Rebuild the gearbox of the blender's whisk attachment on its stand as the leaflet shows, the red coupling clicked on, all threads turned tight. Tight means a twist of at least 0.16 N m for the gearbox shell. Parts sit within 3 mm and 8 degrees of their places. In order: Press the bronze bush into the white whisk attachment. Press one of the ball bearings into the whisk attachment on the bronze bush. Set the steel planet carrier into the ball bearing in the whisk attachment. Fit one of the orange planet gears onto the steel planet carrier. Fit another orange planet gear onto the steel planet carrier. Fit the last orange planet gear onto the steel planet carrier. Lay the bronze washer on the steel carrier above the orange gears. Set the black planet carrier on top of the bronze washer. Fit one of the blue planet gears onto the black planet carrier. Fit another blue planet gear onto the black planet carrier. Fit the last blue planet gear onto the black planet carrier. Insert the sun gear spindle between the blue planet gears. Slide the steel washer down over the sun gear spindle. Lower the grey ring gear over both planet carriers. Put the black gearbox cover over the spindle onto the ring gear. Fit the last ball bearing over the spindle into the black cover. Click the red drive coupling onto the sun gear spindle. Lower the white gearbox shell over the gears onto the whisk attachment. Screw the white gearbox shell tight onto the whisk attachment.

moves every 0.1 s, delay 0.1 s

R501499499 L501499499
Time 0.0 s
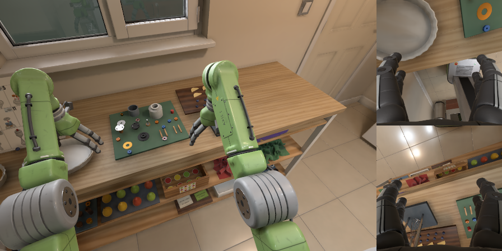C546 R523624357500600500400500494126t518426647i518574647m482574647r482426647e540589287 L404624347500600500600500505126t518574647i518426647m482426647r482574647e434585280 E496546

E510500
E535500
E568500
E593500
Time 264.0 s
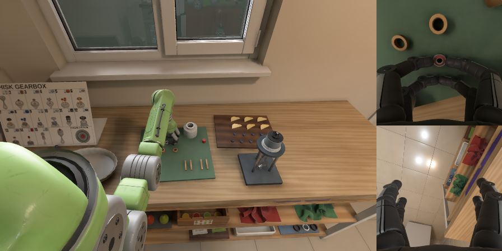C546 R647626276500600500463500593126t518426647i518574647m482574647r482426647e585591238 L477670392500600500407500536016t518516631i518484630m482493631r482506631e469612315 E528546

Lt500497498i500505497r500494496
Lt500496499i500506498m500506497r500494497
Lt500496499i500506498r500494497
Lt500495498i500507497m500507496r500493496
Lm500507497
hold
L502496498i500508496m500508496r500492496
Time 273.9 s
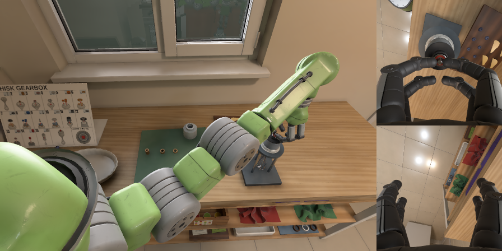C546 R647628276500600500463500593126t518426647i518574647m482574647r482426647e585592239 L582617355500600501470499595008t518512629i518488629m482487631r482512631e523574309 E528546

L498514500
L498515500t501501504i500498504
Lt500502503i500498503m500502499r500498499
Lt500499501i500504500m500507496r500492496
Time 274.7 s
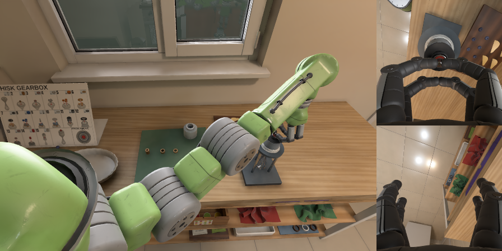C546 R647628277500600500463500593126t518426647i518574647m482574647r482426647e585592239 L583618355500600501470499595004t519510626i518490626m482494627r482506627e523574310 E528546

L498511499t500498502i500505501m500503499r500497499
L498508499t500499503i500503502m500502500r500498500
L498505499t500500503i500502502m500500501r500500501
L498501499t500501503i500500503m500499501r500501501
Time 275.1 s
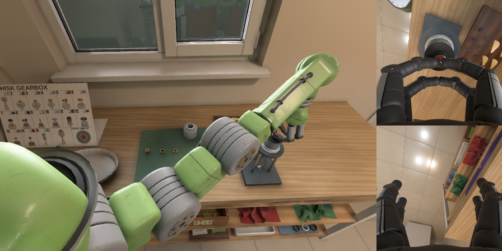C546 R647628277500600500463500593126t518426647i518574647m482574647r482426647e585592239 L582618355499600500470499595003t519510627i518490627m482493628r482506628e523574310 E528546

L498499499m500498500r500502500
L498498499t500502502i500499502m500498501
Lr500502500
L498499499t500500501i500501501m500500501r500500501
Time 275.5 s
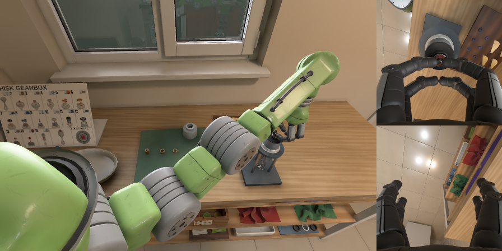C546 R646628276500600500463500593126t518426647i518574647m482574647r482426647e584592238 L582617354500600500470500595006t519511629i518489629m482491630r482509629e522573309 E528546

L498499499i500500501
hold
hold
L492492499
L484486499
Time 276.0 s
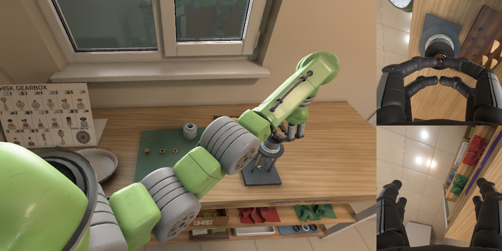C546 R646628276500600500463500593126t518426647i518574647m482574647r482426647e584592238 L582617354500600500470500595006t519511630i518489630m482491630r482508630e522573309 E528546

L469487500500501500500t500502500i500498500m500496500r500504500
L456493500t500508500i500492500m500490500r500510500
L449502502499502500500t500510500i500490500m500488500r500512500
L447512505499502500500m500491501r500509501
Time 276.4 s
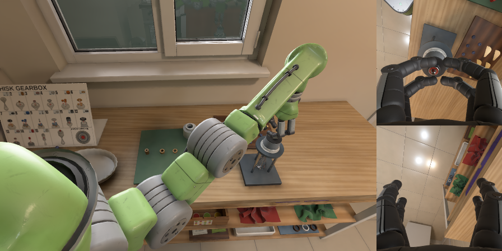C546 R646628276500600500463500593126t518426647i518574647m482574647r482426647e584592238 L570612354500600501471499596011t519514630i518487630m482488630r482512630e513573306 E528546

L451523508500502501500
L457530511500502501500
L462535514499503501500
L466538517499503501500t500500501e483525504
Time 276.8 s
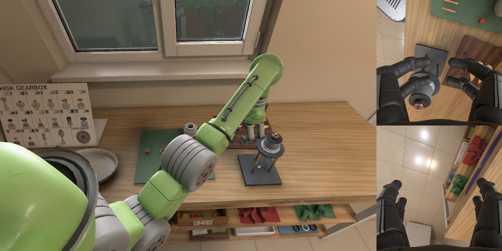C546 R647628276500600500463500593126t518426647i518574647m482574647r482426647e585592238 L550621358501600501474500597026t519521630i518479630m482479631r482520631e500584304 E528546

L469540521500502501500
L472540524500502500500
L476539527500502500500
L478539530501503500500
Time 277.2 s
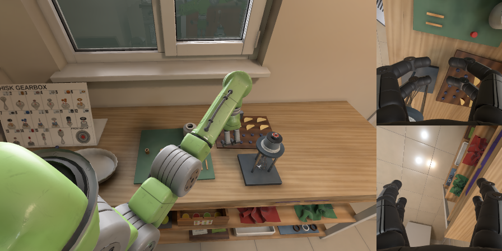C546 R647627276500600500463500593126t518426647i518574647m482574647r482426647e585592238 L535640369500600499478501598026t519521631i518479630m482479631r482520631e493598309 E528546

L481537533
L482536533501502500500
L485532531
L489527526
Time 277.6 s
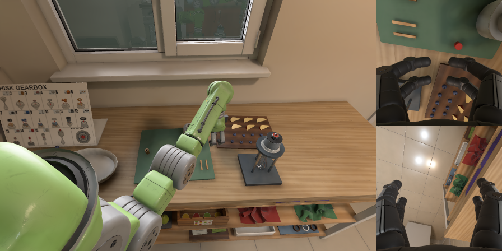C546 R647627276500600500463500593126t518426647i518574647m482574647r482426647e585592238 L528657383500600499482501598026t519521631i518479630m482479631r482521631e491604317 E528546

L493521517
L496515509
L498507503
hold
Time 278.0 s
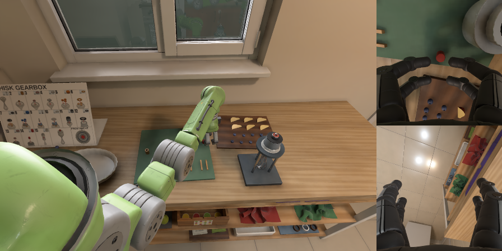C546 R647627276500600500463500593126t518426647i518574647m482574647r482426647e585592238 L525665390500600499482501598026t519521631i518479630m482479631r482521631e491605321 E528546

hold
hold
hold
L500499499500501500500
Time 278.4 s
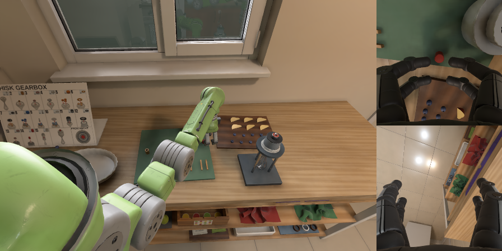C546 R647627276500600500463500593126t518426647i518574647m482574647r482426647e585592238 L525666390500600500482500598026t519521631i518479630m482479631r482521631e491605321 E528546

L500501499
L500504499
L499506498
L499506498
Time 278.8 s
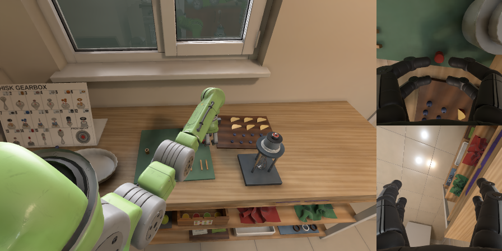C546 R647627276500600500463500593126t518426647i518574647m482574647r482426647e585592238 L525667390500600500482500598026t519521631i518479630m482479631r482521631e491606321 E528546

L499506499
L499506499
L499505499
L499503499
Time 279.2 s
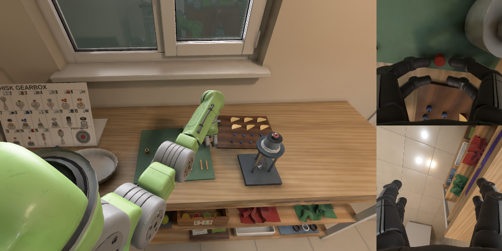C546 R647627276500600500463500593126t518426647i518574647m482574647r482426647e585592238 L525670390500600500483500598026t519521631i518479630m482479631r482521631e491607321 E528546

L499501499
hold
L499500499
hold
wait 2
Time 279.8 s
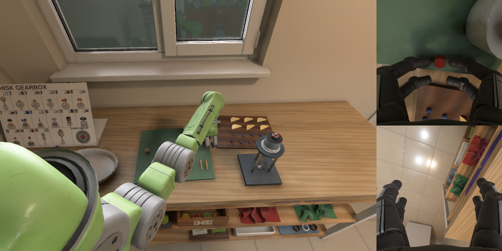C546 R647627276500600500463500593126t518426647i518574647m482574647r482426647e585592238 L525671390500600500483500598026t519521631i518479630m482479631r482521631e491607321 E528546

hold
L500499499
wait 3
Lt500494500i500504501m500505500r500495500
hold
Li500505500m500505500r500495500
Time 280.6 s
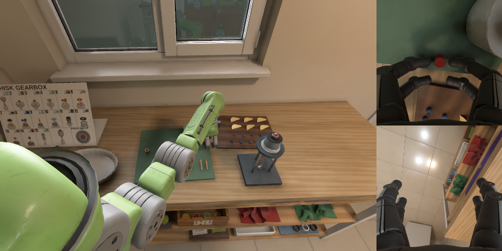C546 R647627276500600500463500593126t518426647i518574647m482574647r482426647e585592238 L526671390500600500483500598022t519518631i518481631m482481631r482518631e491607321 E528546

Lt500497500i500505500m500505500r500495500
Li500505500m500505500r500495500
Lt500500499i500502500m500505500r500495500
Lt500502499i500500499m500505500r500495500
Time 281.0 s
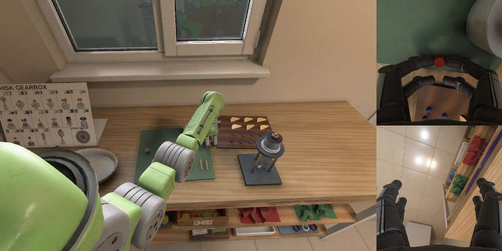C546 R647627276500600500463500593126t518426647i518574647m482574647r482426647e585592238 L526671390500600500483500598014t519515631i518485631m482486631r482513631e491607321 E528546

Lm500505500r500495500
Lm500505500r500495500
Lm500505500r500495500
Lt500492497i500510495m500509494r500491494
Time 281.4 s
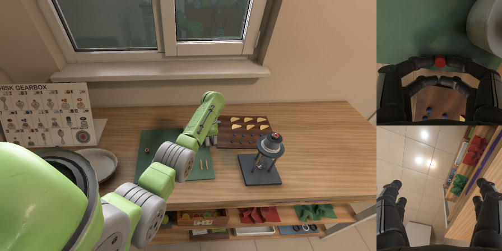C546 R647627276500600500463500593126t518426647i518574647m482574647r482426647e585592238 L526671390500600500483500598016t519517630i518485630m482493631r482507631e491607321 E528546

Lt500485493i500520489m500517487r500483487
Lt500497499i500503499m500505497r500495497
Lt500492496i500512494m500514492r500487492
Lt500486491i500520487m500522484r500479484
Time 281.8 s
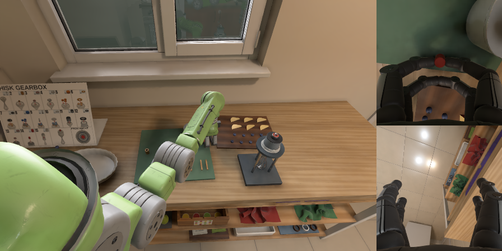C546 R647627276500600500463500593126t518426647i518574647m482574647r482426647e585592238 L526671390500600500483500598012t519514630i518487630m482494630r482505630e491607321 E528546

Lt500483489i500523484m500525481r500476481
Lt499482489i500524484m500525481r500475481
hold
hold
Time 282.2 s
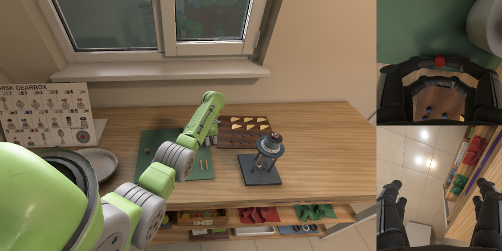C546 R647627276500600500463500593126t518426647i518574647m482574647r482426647e585592238 L526671390500600500483500598011t518514630i518486630m482495630r482505630e491607321 E528546

Lt501483489i500525483
hold
L500495499
L500485499
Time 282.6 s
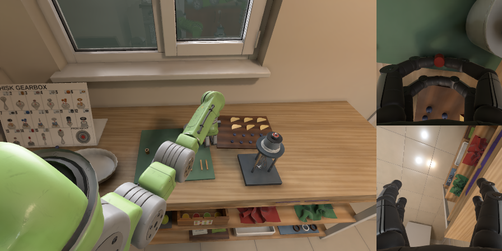C546 R647627276500600500463500593126t518426647i518574647m482574647r482426647e585592238 L526670390500600500483500598011t519513630i518486631m482495630r482505630e491607321 E528546

L505474498500499500500
L513465496500498500500
L522460493500498500500
L530462490500498500500
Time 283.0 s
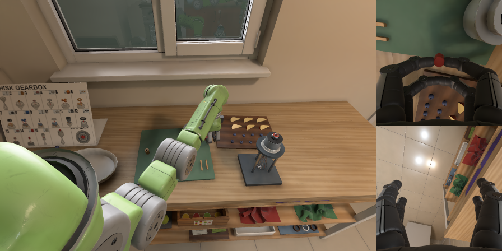C546 R647627276500600500463500593126t518426647i518574647m482574647r482426647e585592238 L529660389500600500481500598011t519513630i518486631m482495630r482505630e493602321 E528546

L535463488500498500500
L535464487500498500500
L534464485500498499500
L534464483500498499500
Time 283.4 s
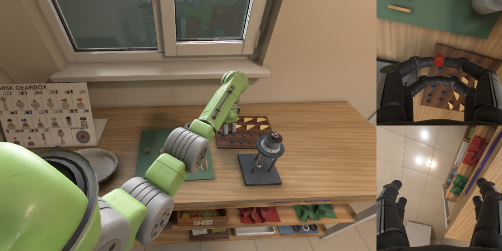C546 R646627276500600500463500593126t518426647i518574647m482574647r482426647e584592238 L545642384500600500478499597011t519513630i518486631m482495630r482505630e502589320 E528546

L533465481499497500500
L531464479e520475497
L530464478500498500500e520479495
L530466477500497500500e520478494
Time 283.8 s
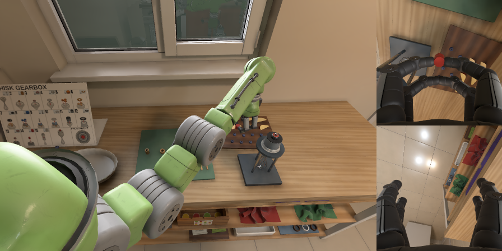C546 R646627276500600500463500593126t518426647i518574647m482574647r482426647e585591238 L558629377500600500475500597011t519513630i518486631m482495630r482505630e509580318 E528546

L530468474e520479493
L530469472500498499500e519480491
L528475471500498499500e518485490
L525482471e516489490
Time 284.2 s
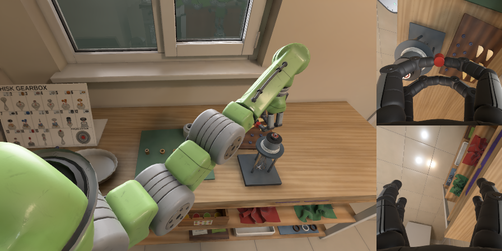C546 R646629276500600500463500593126t518426647i518574647m482574647r482426647e584592238 L574614364500600501470499596011t519513630i518486631m482495630r482505630e519571313 E528546

L519491475499499500500
L512497482
L506501489
hold
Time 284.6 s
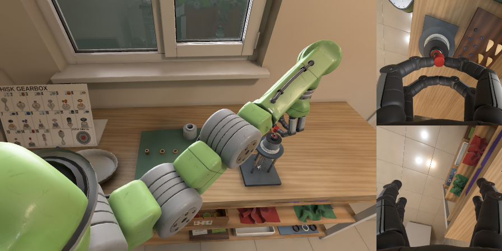C546 R646629276500600500463500593126t518426647i518574647m482574647r482426647e584593238 L582611355500600500469500595011t519513630i518486631m482495630r482505630e522569309 E528546

Li500526481
hold
hold
hold
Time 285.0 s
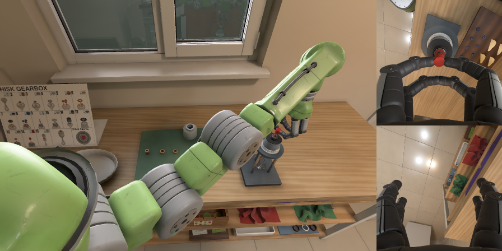C546 R646629276500600500463500593126t518426647i518574647m482574647r482426647e584593238 L582612354500600500469500595011t519513630i518486631m482495630r482505630e523569309 E528546

hold
hold
L497499499
hold
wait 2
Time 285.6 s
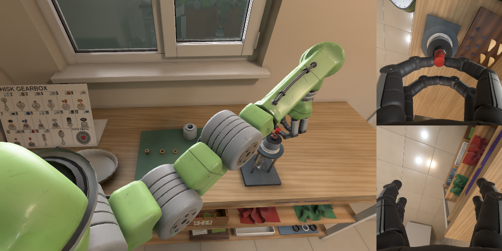C546 R646629276500600500463500593126t518426647i518574647m482574647r482426647e584593238 L582612354500600500469500595011t519513631i518486631m482495630r482505630e522569309 E528546

hold
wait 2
L498501499
L498503500
L498504500
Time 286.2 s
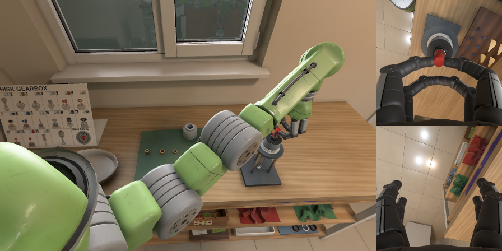C546 R646629276500600500463500593126t518426647i518574647m482574647r482426647e584593238 L582612354500600500469500595011t519513631i518486631m482495630r482505630e522569309 E528546

L498503500
L498503499
L498503499
L499502499
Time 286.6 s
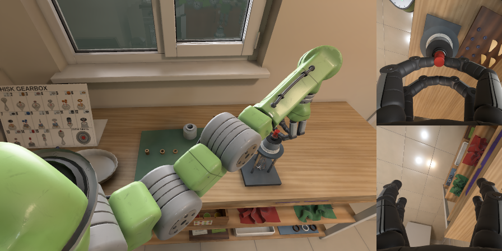C546 R646629276500600500463500593126t518426647i518574647m482574647r482426647e584593238 L582614354500600500470500595011t519513630i518486631m482495630r482505630e522571309 E528546

L498503499
hold
hold
hold
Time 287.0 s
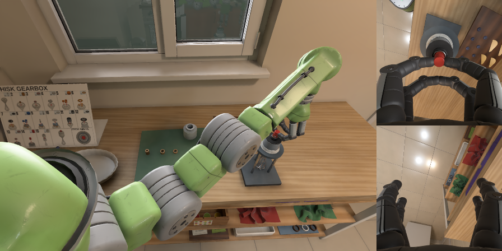C546 R646629276500600500463500593126t518426647i518574647m482574647r482426647e584593238 L582614355500600500470500595011t519513630i518486631m482495630r482505630e523571309 E528546

L499500500
L499498500
L498497500
hold
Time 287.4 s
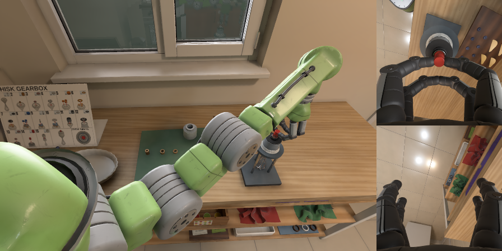C546 R646629276500600500463500593126t518426647i518574647m482574647r482426647e584593238 L582614355500600500469500595011t519513630i518486631m482495630r482505630e523570309 E528546

L498500499
L498501499
L498502499
L498503499
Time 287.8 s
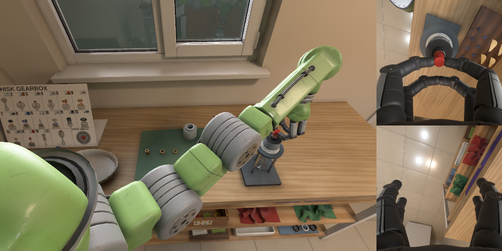C546 R646629276500600500463500593126t518426647i518574647m482574647r482426647e584593238 L582614355500600500469500595011t519513630i518486631m482495630r482505630e523571309 E528546

hold
hold
L499500499
L499498500
hold
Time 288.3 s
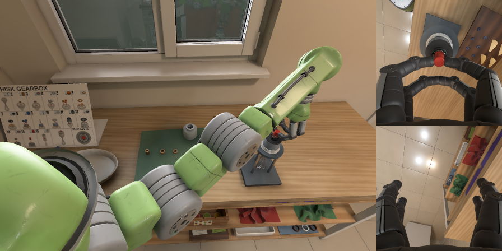C546 R646629276500600500463500593126t518426647i518574647m482574647r482426647e584593238 L583614355500600500469500595011t519513630i518486631m482495630r482505630e523570310 E528546

L498498499
hold
L498501499
L498502499
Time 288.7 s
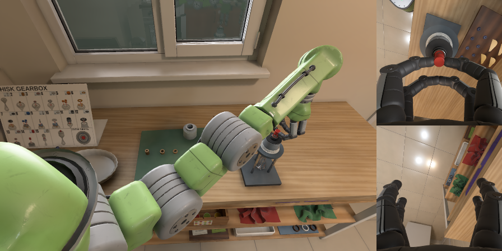C546 R646629276500600500463500593126t518426647i518574647m482574647r482426647e584593238 L583614355500600500469500595011t519513630i518486631m482495630r482505630e523570309 E528546

L498503499
hold
hold
L497500500
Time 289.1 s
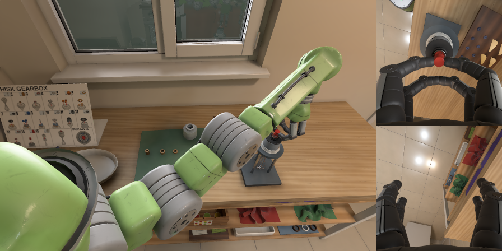C546 R646629276500600500463500593126t518426647i518574647m482574647r482426647e584593238 L583614355500600500469500595011t519513630i518486631m482495630r482505630e523571310 E528546

L497498499
L497497499
hold
L498500499
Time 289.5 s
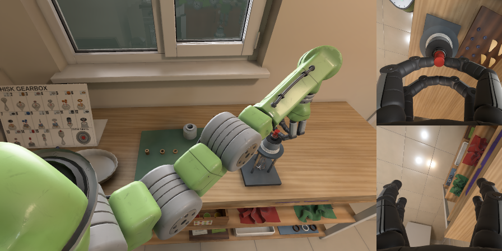C546 R646629276500600500463500593126t518426647i518574647m482574647r482426647e584593238 L582614355500600500470500595011t519513630i518486631m482495630r482505630e522570309 E528546

L498501499
L498502499
L498503500
hold
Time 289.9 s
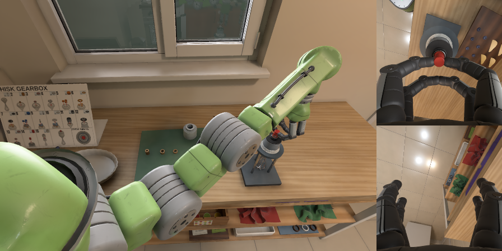C546 R646629276500600500463500593126t518426647i518574647m482574647r482426647e584593238 L582614355500600500469500595011t519513630i518486631m482495630r482505630e522571309 E528546

hold
L498502499
hold
hold
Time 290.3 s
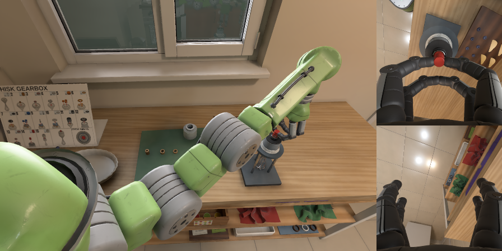C546 R646629276500600500463500593126t518426647i518574647m482574647r482426647e584593238 L582614355500600500469500595011t519513630i518486631m482495630r482505630e522571309 E528546

L498504499
L498507499
L498509499
L498511499
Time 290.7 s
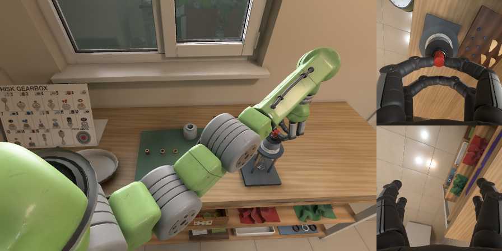C546 R646629276500600500463500593126t518426647i518574647m482574647r482426647e585593238 L582615355500600500469500595011t519513630i518486630m482495630r482505630e523571310 E528546

L498513500
L499513500
Li500525483
hold
